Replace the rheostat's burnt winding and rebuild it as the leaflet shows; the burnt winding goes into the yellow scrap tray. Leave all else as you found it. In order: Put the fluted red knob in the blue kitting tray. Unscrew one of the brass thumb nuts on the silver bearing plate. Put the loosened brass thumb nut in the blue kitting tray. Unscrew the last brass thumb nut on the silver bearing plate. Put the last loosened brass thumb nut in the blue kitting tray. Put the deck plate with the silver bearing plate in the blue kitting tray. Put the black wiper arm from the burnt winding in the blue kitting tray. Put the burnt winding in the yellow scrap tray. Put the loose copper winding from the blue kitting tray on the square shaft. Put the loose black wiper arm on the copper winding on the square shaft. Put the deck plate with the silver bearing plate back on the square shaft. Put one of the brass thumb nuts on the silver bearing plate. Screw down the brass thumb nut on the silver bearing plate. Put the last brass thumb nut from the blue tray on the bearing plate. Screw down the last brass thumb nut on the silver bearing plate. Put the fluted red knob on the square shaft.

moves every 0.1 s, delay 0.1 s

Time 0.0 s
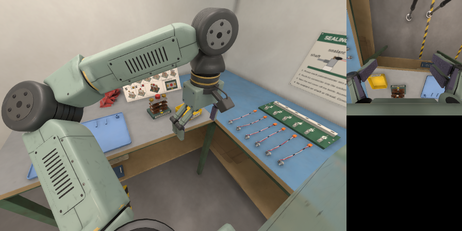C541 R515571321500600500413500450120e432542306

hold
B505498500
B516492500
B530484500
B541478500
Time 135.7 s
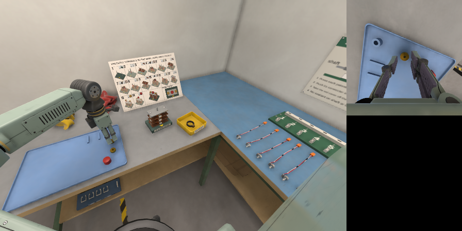C541 R423618352500600500573500431034e402555264

R500513500
R500515500
R500511500
R500507500
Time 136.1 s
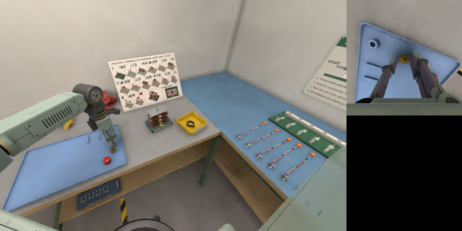C541 R423623352500600500573500431034e402557264

hold
hold
R500499500500500500475
hold
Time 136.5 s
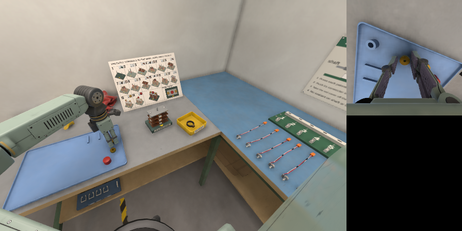C541 R423624352500600500572500431034e401558264

R500500500
hold
hold
hold
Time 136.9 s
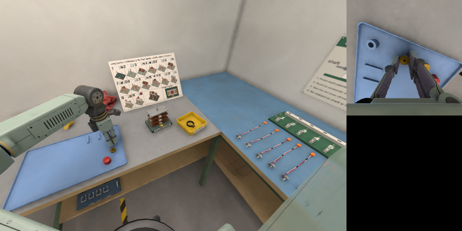C541 R423624352500600500572500431023e401558264

hold
hold
R500494500
R501487500500499500500
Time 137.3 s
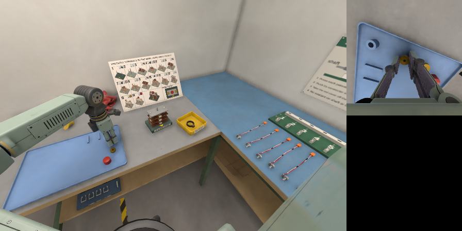C541 R423624352500600500572500431022e401558264

R503475502500494500500
R507469504499487500500
R515470509499474500500
R522476513500462500500e507492517
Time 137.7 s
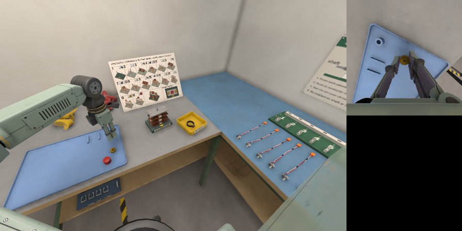C541 R425614353500600500581500441022e403553265

R526480515500453500500e508494520
R528481516500449500500e508498523
R530480517500447500500e511493524
R530481517500448500500e510497524
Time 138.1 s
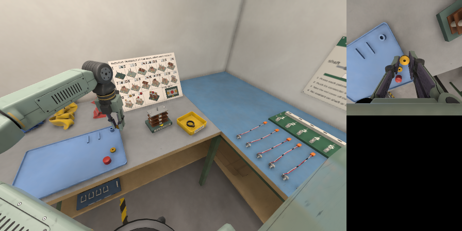C541 R436605359500600500600500505022e407549273

R530480518500446500500e513492524
R529481517501447500500e513494523
R528481517501448500500e514493523
R529482517500447500500e516491523
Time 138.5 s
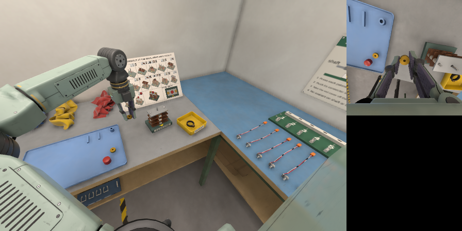C541 R449596366500600500568500573022e412546283

R529484517500447500500e517493524
R529488516500448500500e518493522
R528492516501448500500e516500523
R527496515501451500500e515500521
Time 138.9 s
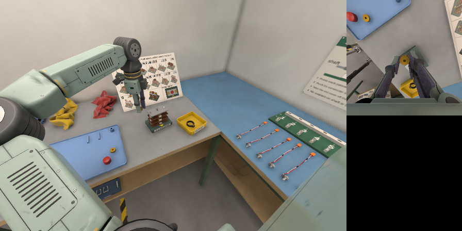C541 R461590373500600500499500600022e419543293

R522504513500461500500
R516510509500471500500
R508514505500484500500
R503514502501494499500
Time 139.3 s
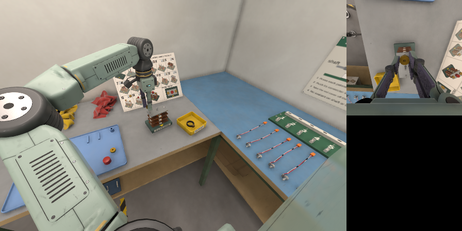C541 R469593378500600500450500587022e425543300

R500509500
hold
R500500500500500500500
R500500500
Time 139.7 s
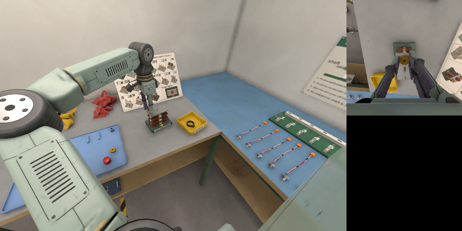C541 R470596378501600500448500586022e424544300

hold
R500502500
R500504500
R500506500
R500506500
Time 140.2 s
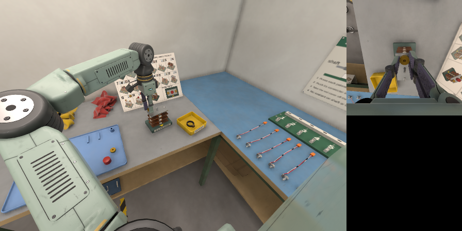C541 R470597378500600500448500586022e424545300

R500506500
R500505500
hold
hold
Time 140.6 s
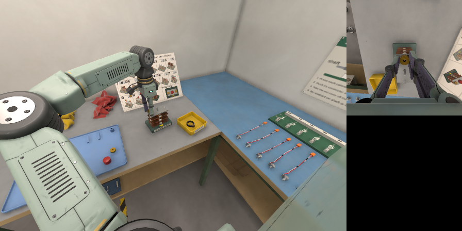C541 R470599378500600500448500586022e424546300

R500501500500518500500
R500501500500537500500
R500501500500551500500
R499501500500558500500
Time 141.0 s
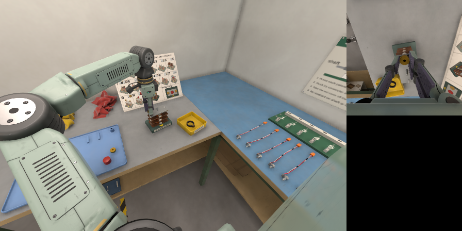C541 R470599378500600500471500596022e424547301

R499501500500563500500
R500501500500563500500e497517505
R500501500500563500500
R500501501500563500500
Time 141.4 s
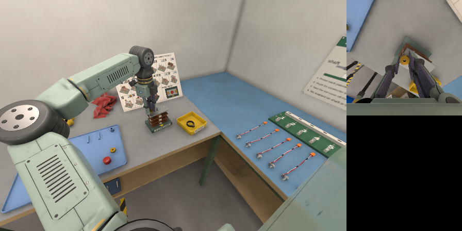C541 R469599378500600500553500585022e422553302

R500501501500562500500
R500501501500563500500
R500501501500563500500e500498499
R500501501500564500500
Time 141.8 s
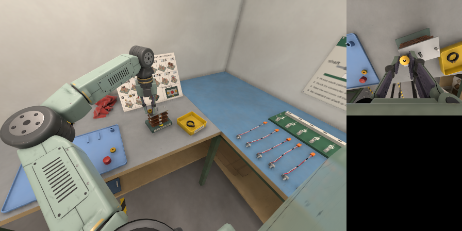C541 R469599378500600500599500512022e422557304

R500501501500562500500
R501501501500562500500e500502501
R501501501500563500500e500496498
R501501501500563500500
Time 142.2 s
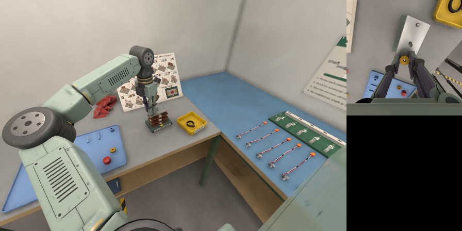C541 R469599378500600500571500429022e422557304

R501501500500564500500
R501501500500563500500e500498499
R501501500500561500500
R501501500500562500500
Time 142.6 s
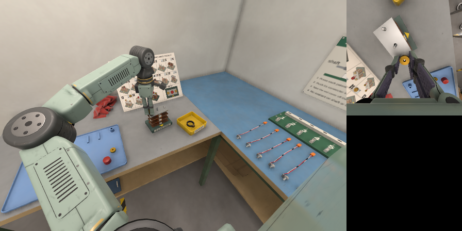C541 R470599378500600500488500401022e422557304

R501501500500562500500e500502501
R501501500500563500500e500495498
R501501499500562500500
R501501499500563500500
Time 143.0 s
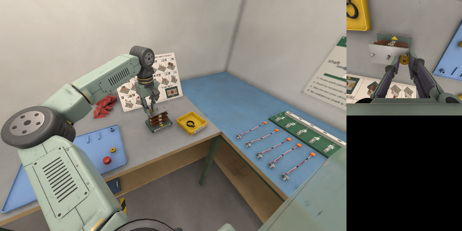C541 R470599378500600500416500446022e422557304

R501501499500557500500
R500501499500547500500
R500501500500528500500
hold
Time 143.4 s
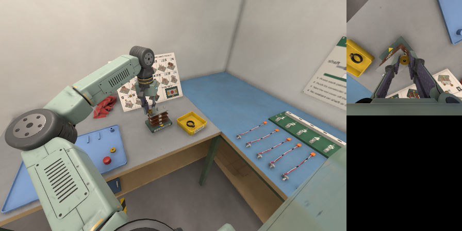C541 R470599378500600500403500523022e422560304

R500501500500502500500
hold
hold
R500501500500481500514
